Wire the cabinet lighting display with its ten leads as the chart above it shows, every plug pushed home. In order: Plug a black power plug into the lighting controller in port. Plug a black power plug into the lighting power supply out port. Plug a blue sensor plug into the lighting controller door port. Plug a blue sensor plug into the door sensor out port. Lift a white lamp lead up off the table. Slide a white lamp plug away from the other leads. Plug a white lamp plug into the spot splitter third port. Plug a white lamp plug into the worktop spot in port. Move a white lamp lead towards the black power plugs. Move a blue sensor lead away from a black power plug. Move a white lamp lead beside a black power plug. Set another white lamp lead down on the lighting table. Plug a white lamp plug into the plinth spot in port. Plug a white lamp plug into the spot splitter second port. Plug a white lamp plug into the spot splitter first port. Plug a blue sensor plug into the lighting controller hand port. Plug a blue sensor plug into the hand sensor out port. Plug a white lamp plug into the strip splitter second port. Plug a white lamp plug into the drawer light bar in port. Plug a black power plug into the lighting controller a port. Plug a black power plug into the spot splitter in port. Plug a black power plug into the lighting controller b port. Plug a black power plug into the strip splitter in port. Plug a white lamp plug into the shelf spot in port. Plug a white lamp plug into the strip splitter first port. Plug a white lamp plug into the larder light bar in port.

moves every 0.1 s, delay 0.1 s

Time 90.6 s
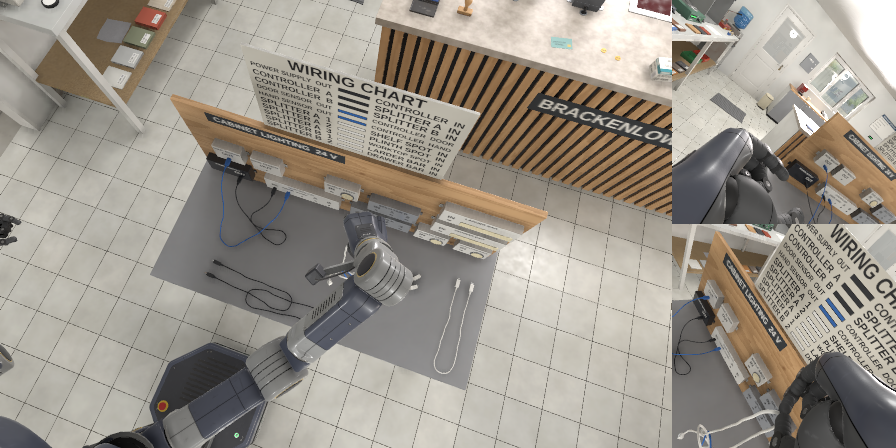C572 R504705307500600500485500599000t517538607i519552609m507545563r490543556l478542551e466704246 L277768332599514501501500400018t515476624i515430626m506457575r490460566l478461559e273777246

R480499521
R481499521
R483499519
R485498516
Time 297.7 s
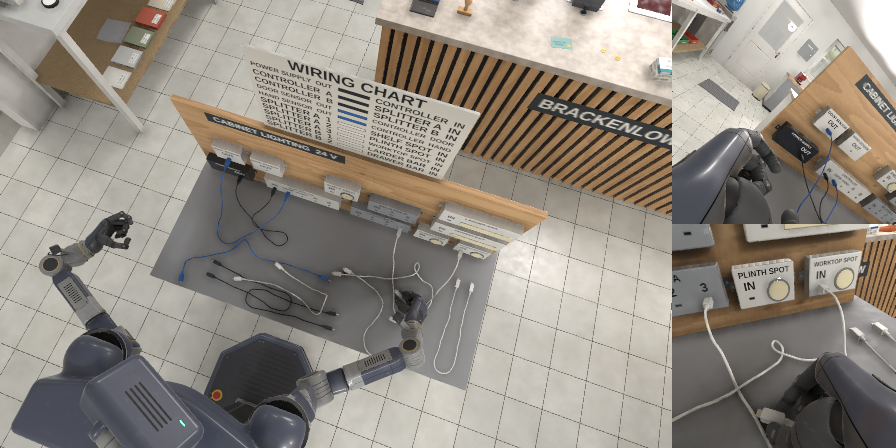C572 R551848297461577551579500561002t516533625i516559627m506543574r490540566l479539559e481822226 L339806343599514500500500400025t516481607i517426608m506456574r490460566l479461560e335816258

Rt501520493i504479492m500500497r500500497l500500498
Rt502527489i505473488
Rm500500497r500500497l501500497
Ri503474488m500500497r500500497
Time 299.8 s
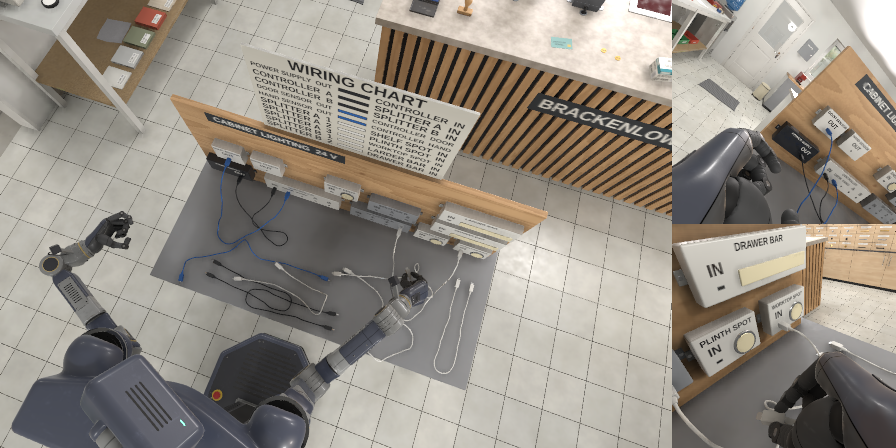C572 R558832315497577564600500504001t514535625i516557626m506545562r490543556l478542551e477821233 L339806343599514500500500400025t516481607i517426608m506456574r490460566l479461560e335816258

R508499525500518500500t503515495i503484494
R508499525500518499500t502516494i503483493
R508500524500517499500t503520493i504480492
R507500523501513500500t502516495i502485494
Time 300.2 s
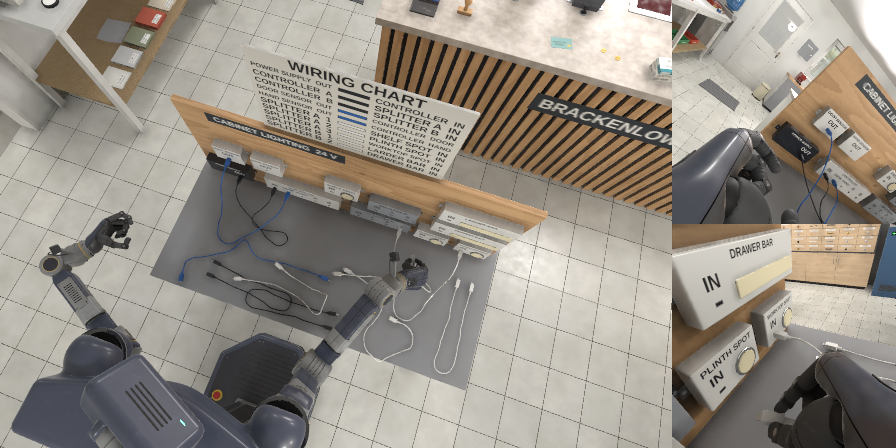C572 R562832327514577562598500478001t514534625i516556626m506545563r490543556l478542551e479816245 L339806343599514500500500400025t516481607i517426608m506456574r490460566l479461560e335816258

R507500520501509500500
R506501515
R505500511
R503500505
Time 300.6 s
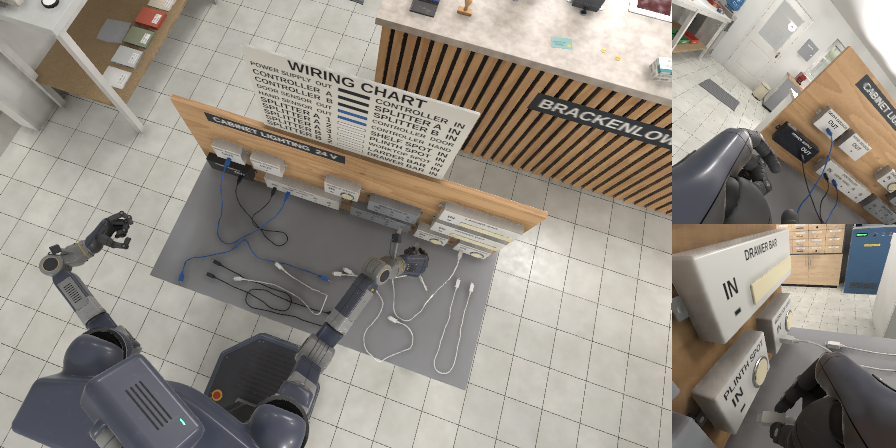C572 R565833335521577561595500467001t513535625i516557626m506545563r490543556l478542551e482811252 L339806343599514500500500400025t516481607i517426608m506456574r490460566l479461560e335816258

hold
hold
hold
hold
hold
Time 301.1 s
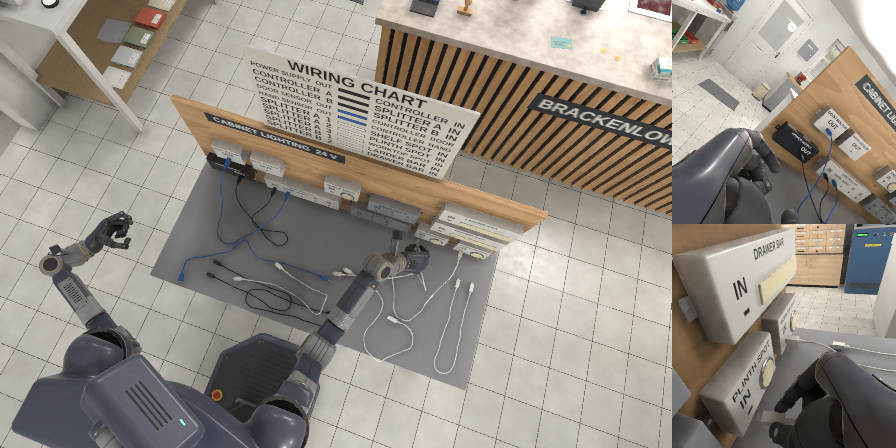C572 R565833336521577561595500467001t513535625i516557626m506545563r490543556l478542551e482811252 L339806343599514500500500400025t516481607i517426608m506456574r490460566l479461560e335816258

R501500499
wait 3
R501500499498507502500
R500499500497513503500
R499498502497515504500t504517495i503483494
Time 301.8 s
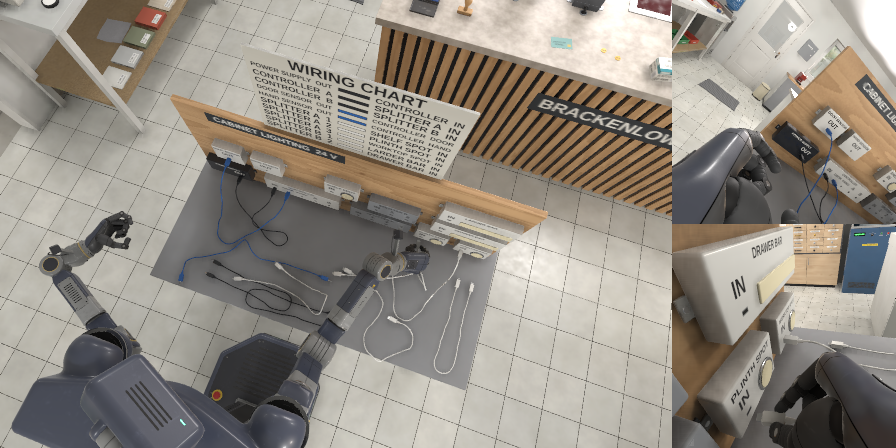C572 R566833336524578558592501461001t513535625i516557626m506545563r490543556l478542551e482809256 L339806343599514500500500400025t516481607i517426608m506456574r490460566l479461560e335816258

R500499501497515504500t504515496i503484495
R500499500498509502500
Rt503515495
hold
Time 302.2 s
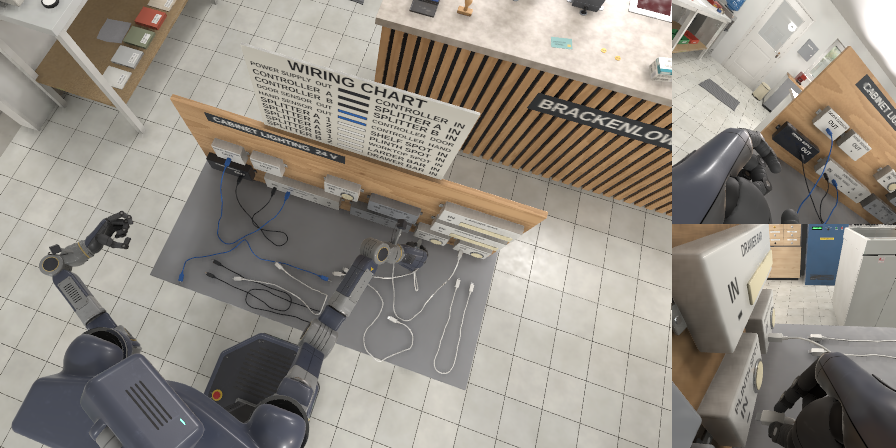C572 R566833337529581551584503446001t514535625i517557627m506545562r490543556l478542550e483804261 L339806344599514500500500400025t516481607i517426608m506456574r490460566l479461560e335816258

R501499499500500500500
hold
hold
R501500501500499500500
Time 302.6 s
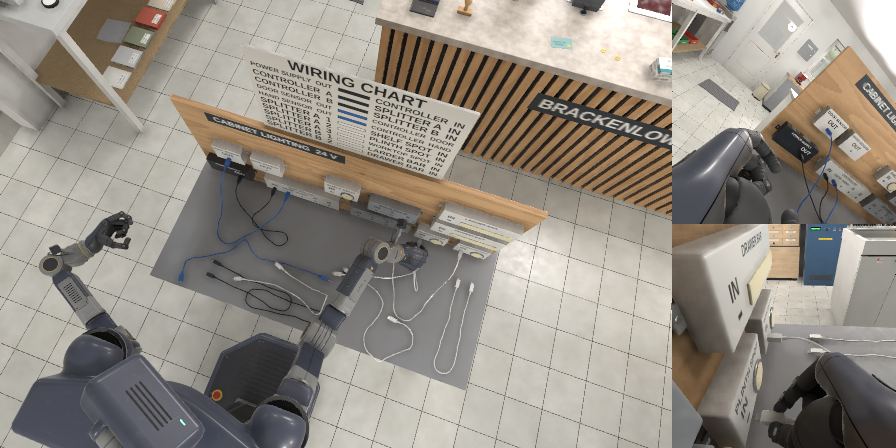C572 R566833337530581551584503446001t514535625i517557627m506545562r490543556l478542551e484804261 L339806343599514500500500400025t516481607i517426608m506456574r490460566l479461560e335816258

R501499503499498500500
R501499503
R502499502
R502499502
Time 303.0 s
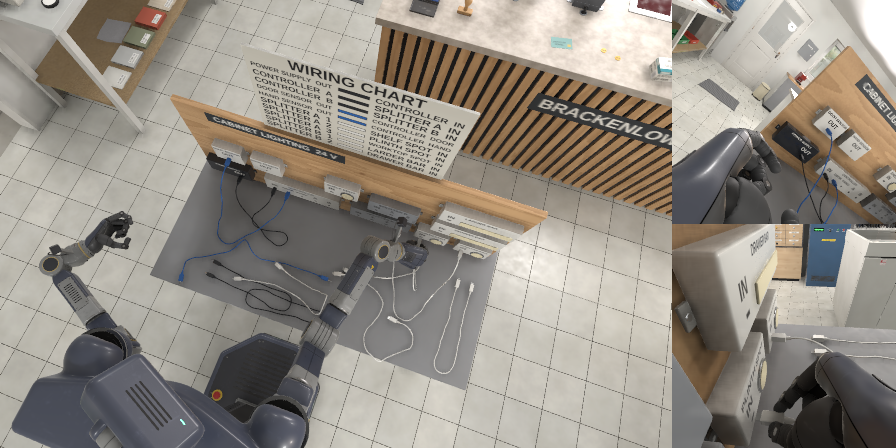C572 R566833338529582550585502448001t514535625i517557627m506545562r490543556l478542551e484803262 L339806343599514500500500400025t516481607i517426608m506456574r490460566l479461560e335816258

hold
R500499501
R500500502
R500500503500501500500t503517495i502482493
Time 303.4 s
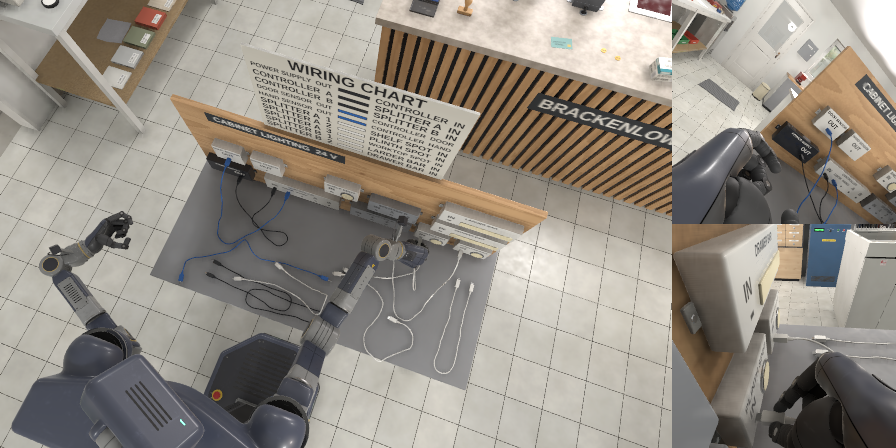C572 R566832339529582550585502447001t513535625i517557627m506545562r490543556l478542551e485802263 L339806343599514500500500400025t516481607i517426608m506456574r490460566l479461560e335816258

R500500504t504520494i503479492
R500499503501501500500t504522492i504477490
Rt505524490i504474488
R500500502t506525489i500472486
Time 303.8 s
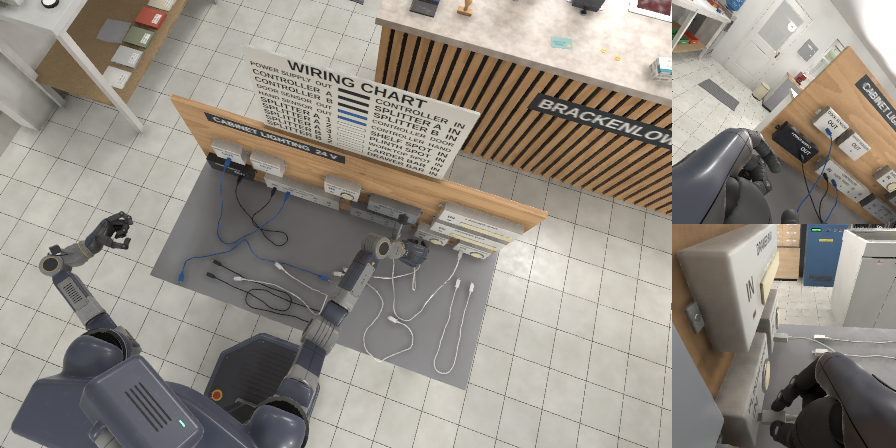C572 R567832340530581550584503446000t511537624i518557627m506545562r490543556l478542551e485801264 L339806343599514500500500400025t516481607i517426608m506456574r490460566l479461560e335816258

Rt509529487i506470485
Rt509529488
Rt509528488
hold
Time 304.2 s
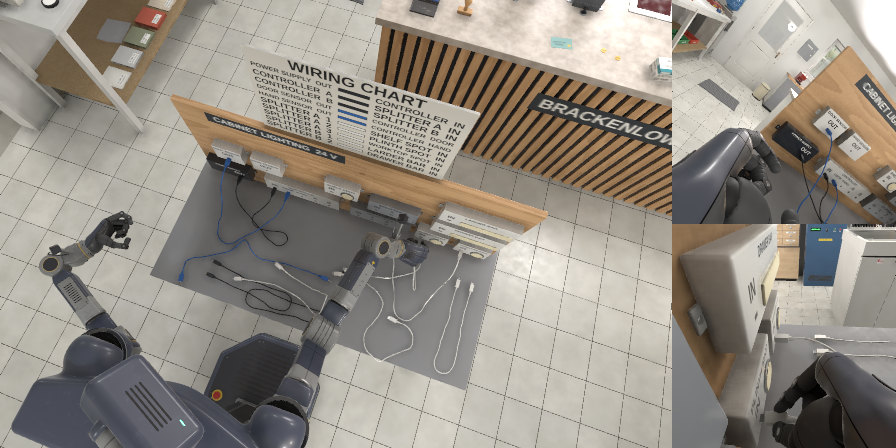C572 R567832340530581550584503446000t510537624i516557626m506545563r490543556l478542551e485801264 L339806343599514500500500400025t516481607i517426608m506456574r490460566l479461560e335816258

hold
R500500502498500501500
R500499504497501501500
R500499505
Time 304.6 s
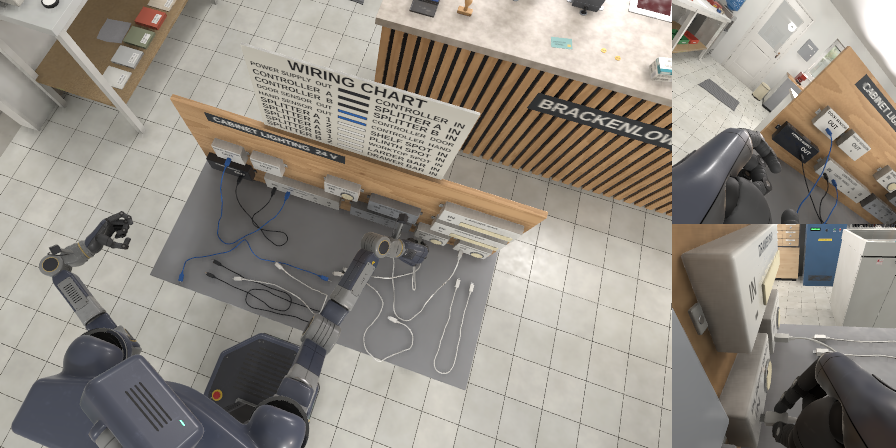C572 R567832340529583548584502445000t510537624i516557626m506545563r490543556l478542551e486799265 L339806343599514500500500400025t516481607i517426608m506456574r490460566l479461560e335816258

R500500505500501501500
hold
R500501504
hold
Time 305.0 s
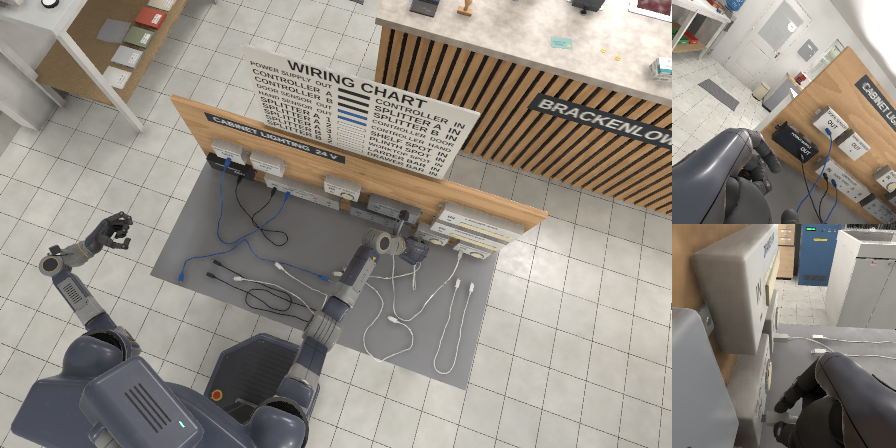C572 R567832341530583547583502444000t509537624i516557626m506545563r490543556l478542551e487798266 L339806343599514500500500400025t516481607i517426608m506456574r490460566l479461560e335816258

hold
hold
R500500500501497503500
R501499496501495505500
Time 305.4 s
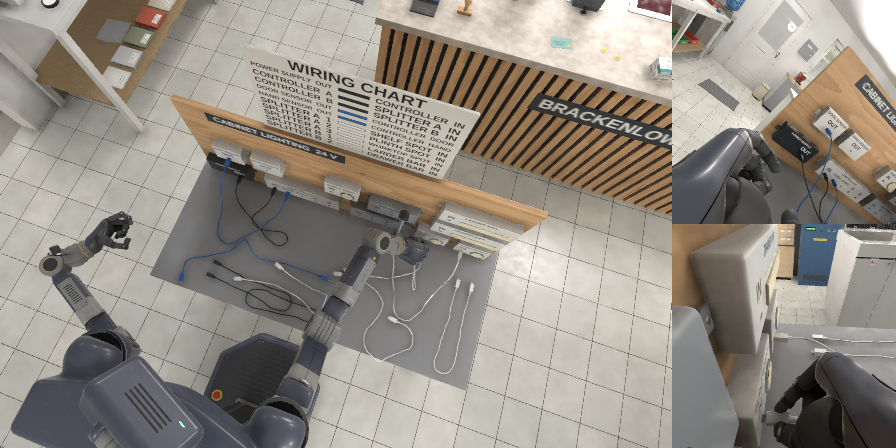C572 R567832341529584547583503444000t509537624i516557627m506545563r490543556l478542551e487798266 L339806343599514500500500400025t516481607i517426608m506456574r490460566l479461560e335816258

R501499496500496504500
R500499496
R499498498
R499498500500501500500t508525490i505472487
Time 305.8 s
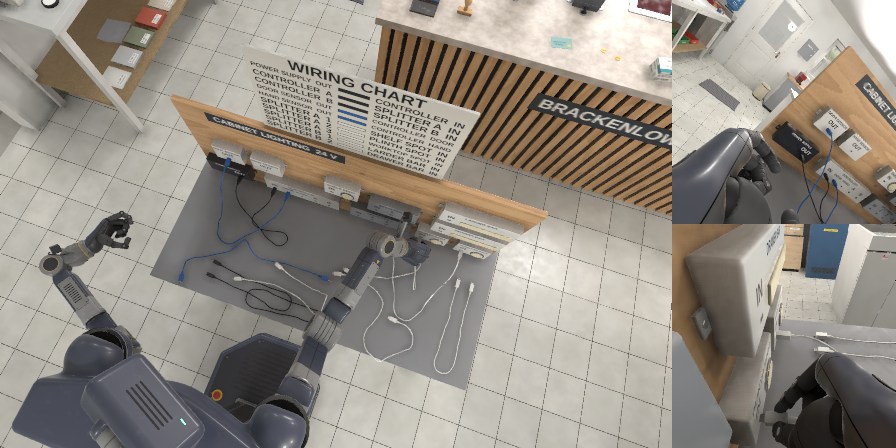C572 R567832340523585548585507448000t510537624i516557626m506545563r490543556l478542551e486799265 L339806343599514500500500400025t516481607i517426608m506456574r490460566l479461560e335816258

R500501501t507517494i504480492
R500503501500501500500t507514496i503483494
R500500502t507515496i500482493
R500497504501501500500t507516495i496480492
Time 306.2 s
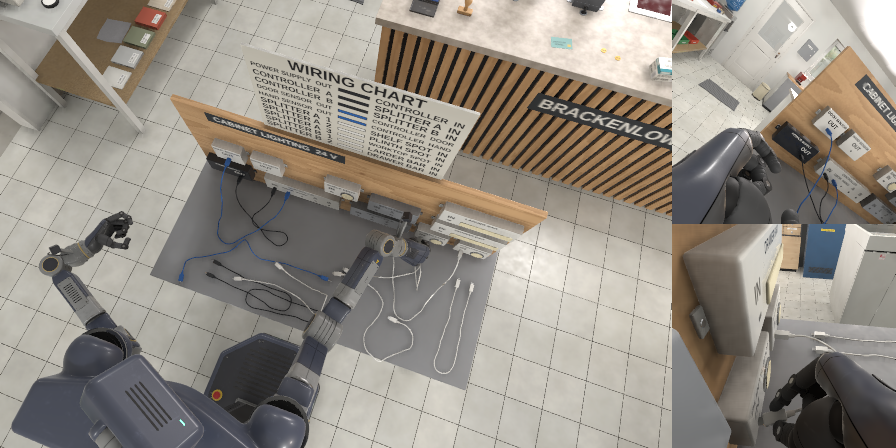C572 R567832340524585548584507446000t510538624i522557627m506545562r490543556l478542551e487798266 L339806343599514500500500400025t516481607i517426608m506456574r490460566l479461560e335816258

R500499504t509519493i501476490
R500502504t510522491i502474488
R499502504500501500500t511523491i501470486
R500500504t513526489i506468484
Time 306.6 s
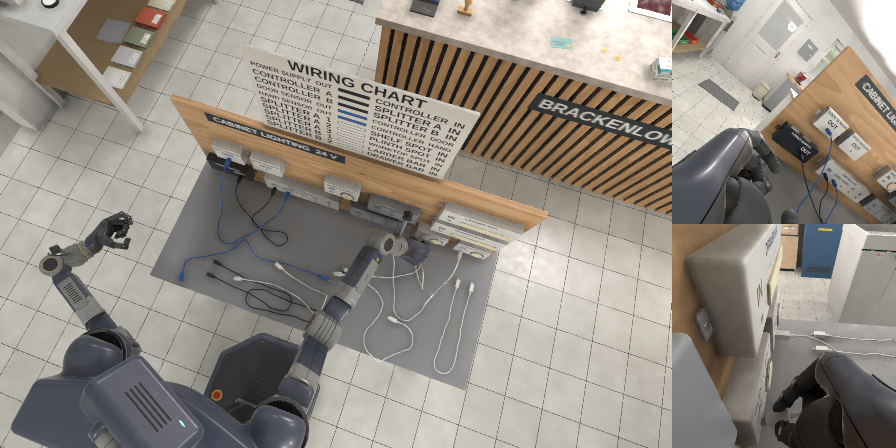C572 R567832341525585547583507445000t508538623i516558627m506545562r490543556l478542551e487797267 L339806343599514500500500400025t516481607i517426608m506456574r490460566l479461560e335816258

Ri505469485
hold
hold
hold
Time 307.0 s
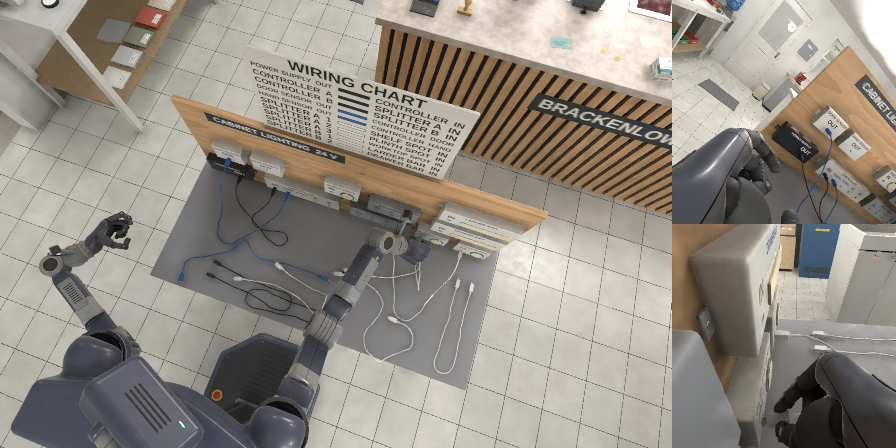C572 R567832341525585547583506444000t507539623i517558627m506545563r490543556l478542550e487797267 L339806343599514500500500400025t516481607i517426608m506456574r490460566l479461560e335816258

R501500505501497500500
R502500507501495500500
R501501506501496500500
hold
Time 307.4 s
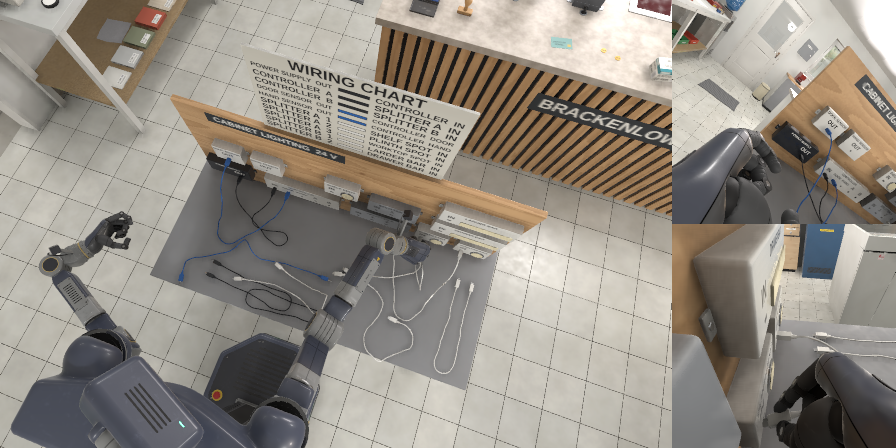C572 R567832341523585548585506447000t506540623i517558627m506545563r490543556l478542551e488797267 L339806343599514500500500400025t516481607i517426608m506456574r490460566l479461560e335816258

Rt516524491
hold
hold
R497501507500502500500t517524490 L500500500
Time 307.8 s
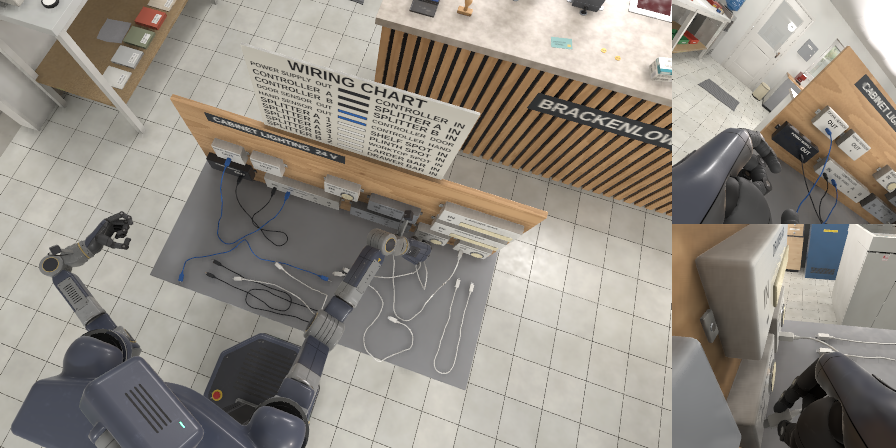C572 R568832341523585548585506448000t506540623i517558627m506545563r490543556l478542551e488797267 L339806343599514500500500400025t516481607i517426608m506456574r490460566l479461560e335816258

R497501508500505500500
R497500508500504500500
Rt518523490
hold
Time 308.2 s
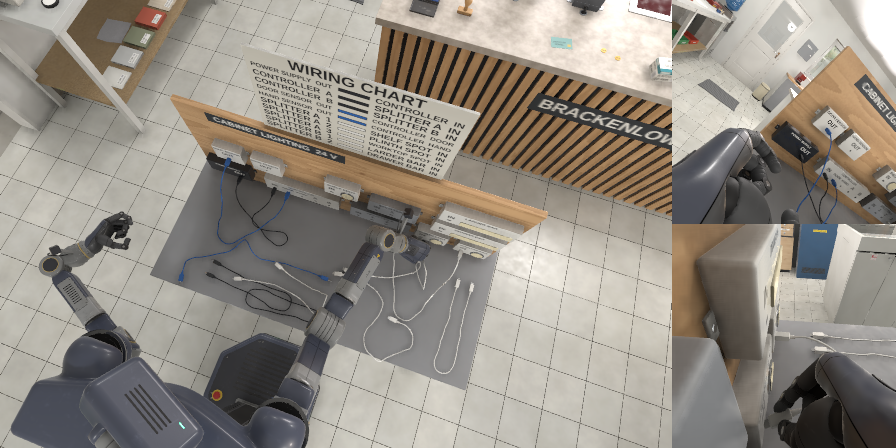C572 R567832341526585545581506442000t505541622i517558627m506545563r490543556l478542551e489794269 L339806343599514500500500400025t516481607i517426608m506456574r490460566l479461560e335816258

hold
R499501504t519522491
R500500501
R500500499
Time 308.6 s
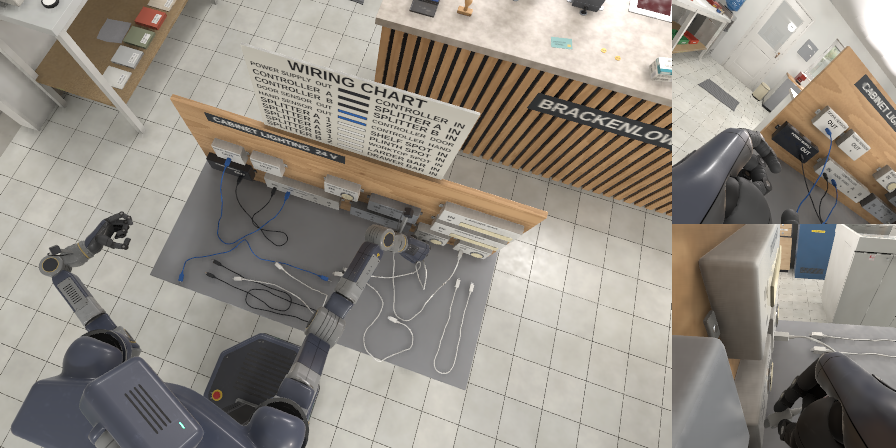C572 R567832341526585545582506442000t506541622i517558627m506545563r490543556l478542551e488795268 L339806343599514500500500400025t516481607i517426608m506456574r490460566l479461560e335816258

R500500499t514518494i503475490
Rt505507498i501491497
R500500500t499500500i500501500
Rt499499500i499502500
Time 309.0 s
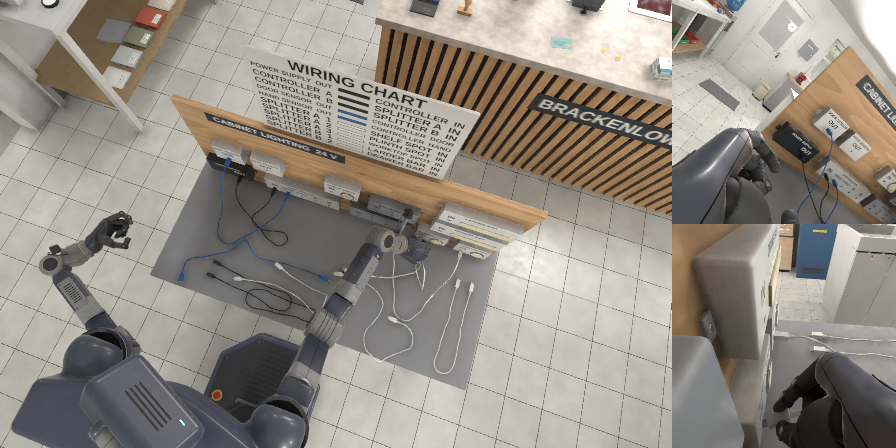C572 R567832341526585546582506443000t506539623i517559627m506545563r490543556l478542551e488796268 L339806343599514500500500400025t516481607i517426608m506456574r490460566l479461560e335816258

Rt500497500i499503500
Rt501496500i499503500
Rt506489500i499508498m500499505r500498504l500498504
Rt508490501i499506498m500498507r500499504l500499503
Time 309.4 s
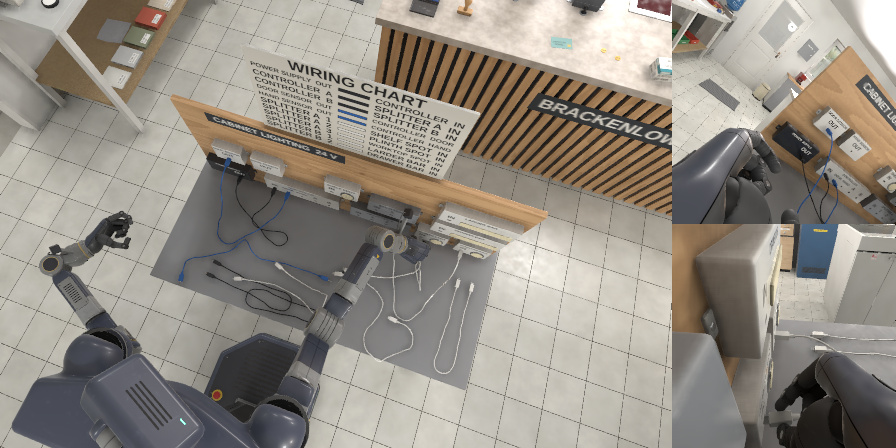C572 R567832341526585546582506443003t506536623i516563627m506545563r490543556l478542551e488796268 L339806343599514500500500400025t516481607i517426608m506456574r490460566l479461560e335816258

Rt507494501i499503498m500497506r500498507l501498506
Rt504498501i499500500m500499505l501499503
Rt502500501m500500505r500500504l500500502
Ri500499500m500501504r500500502l500500502
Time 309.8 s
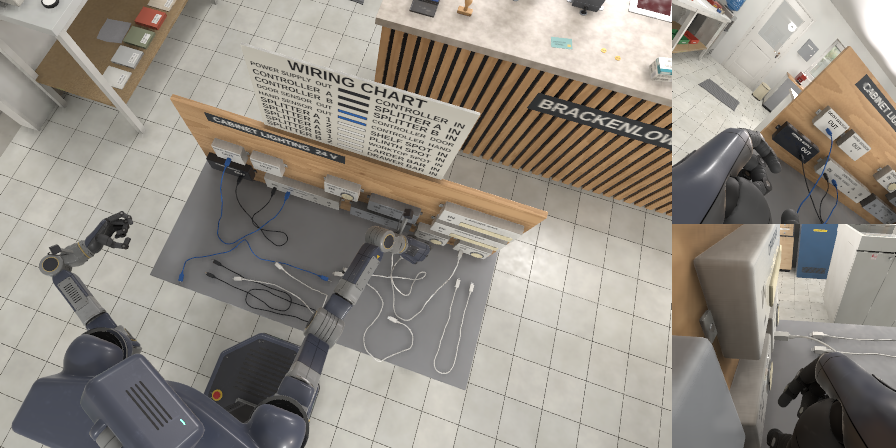C572 R567832341526585546582506443012t513528624i515567625m506543570r490540563l479539556e488796268 L339806343599514500500500400025t516481607i517426608m506456574r490460566l479461560e335816258

Rt501500500m500500502r500500502
Rm500501501r500500502
Rt501500500r500500502l501500502
R499499497t501495500i500504500
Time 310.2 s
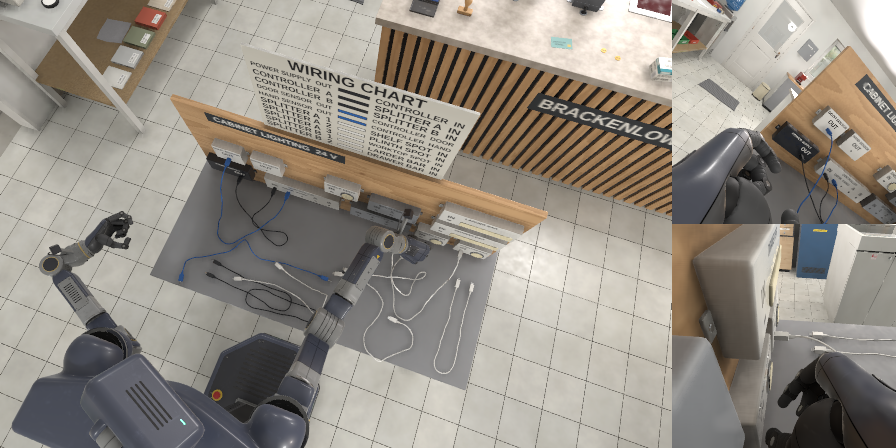C572 R567832341526585546582506443012t515528624i515566625m507544573r490541566l478539558e488796268 L339806343599514500500500400025t516481607i517426608m506456574r490460566l479461560e335816258

R496496487
R492492475t500496500
R488489464
R485486458
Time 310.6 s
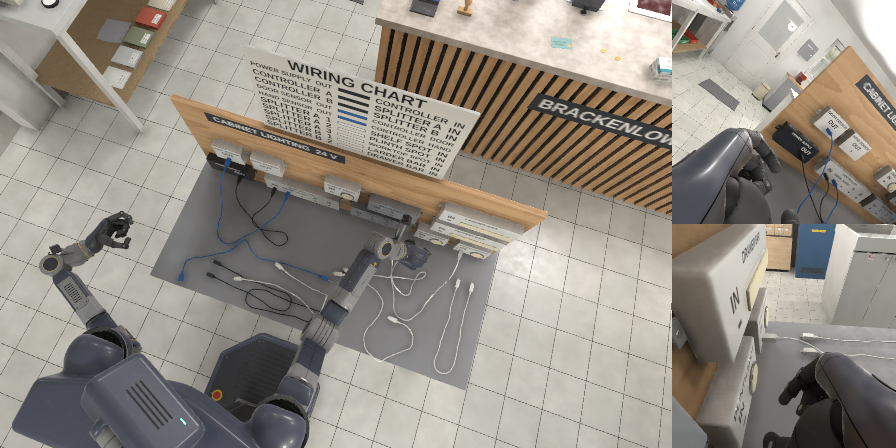C572 R564829332526585546582506443019t515523624i515570625m507544574r490541566l479539559e483804262 L339806343599514500500500400025t516481607i517426608m506456574r490460566l479461560e335816258

R485484455
R485484456
R487485461
R489486467
